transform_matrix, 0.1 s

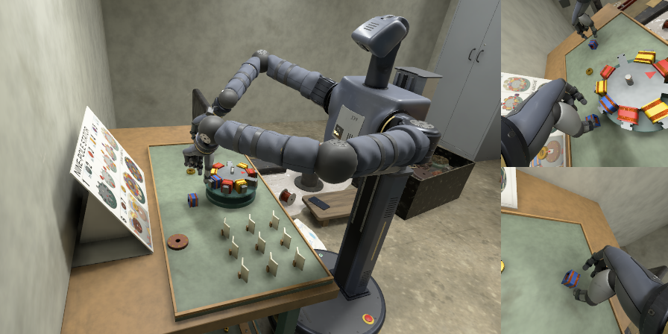R 529 -354 74, 0 0 -100, 71 -70 0, 27, tips 15 18 124, 15 75 126, 7 44 74, -10 41 66, -22 39 59. L 598 -23 116, -1 0 -100, -15 99 0, 20, tips 15 -22 124, 15 -71 126, 6 -43 68, -10 -41 60, -22 -41 54. Base. Camera 795 809 628, -34 -81 -48, -93 34 9
right matrix: 0.701 0.714 -0.001 0.529 0.714 -0.701 0.004 -0.354 0.002 -0.004 -1.000 0.074; gripper: 0.027; thumb: 0.015 0.018 0.124; index: 0.015 0.075 0.126; middle: 0.007 0.044 0.074; ring: -0.010 0.041 0.066; little: -0.022 0.039 0.059
left matrix: -0.989 -0.148 -0.010 0.598 -0.148 0.989 0.000 -0.023 0.010 0.002 -1.000 0.116; gripper: 0.020; thumb: 0.015 -0.022 0.124; index: 0.015 -0.071 0.126; middle: 0.006 -0.043 0.068; ring: -0.010 -0.041 0.060; little: -0.022 -0.041 0.054
base: 0.000 0.000 0.000

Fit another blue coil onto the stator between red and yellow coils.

right matrix: 0.701 0.714 -0.002 0.529 0.714 -0.701 0.005 -0.354 0.002 -0.004 -1.000 0.073; gripper: 0.026; little: -0.022 0.039 0.060
left matrix: -1.000 -0.026 0.000 0.620 -0.026 1.000 -0.005 -0.021 0.000 -0.005 -1.000 0.090; index: 0.015 -0.072 0.126; middle: 0.006 -0.043 0.073; ring: -0.010 -0.040 0.064; little: -0.021 -0.040 0.057
